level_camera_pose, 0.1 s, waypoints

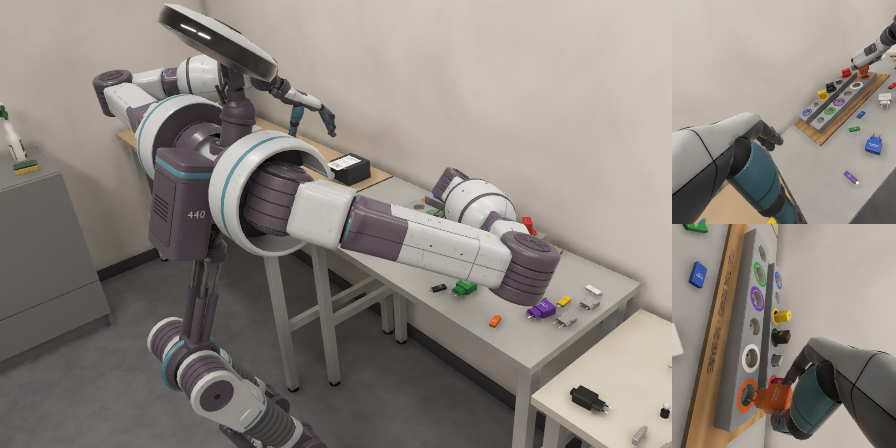R 396 874 1462, 70 70 -11, 14 2 99, 23, tips 21 27 153, 23 85 155, 9 56 79. L -142 683 1771, 0 100 0, -92 0 -39, 119, tips 22 14 152, 30 -130 154, 6 -130 154. Base. Camera 1008, -5 50 87, 100 9 0
R599718615570570489514502599023t500500500i500500500m500500500 L465671693500600500408500461119t500500500i500500500m500500500 B500500500

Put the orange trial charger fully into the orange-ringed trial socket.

R599720615570570489514502599007t505530491i505471491m500499501 L464671693500600501408500460119
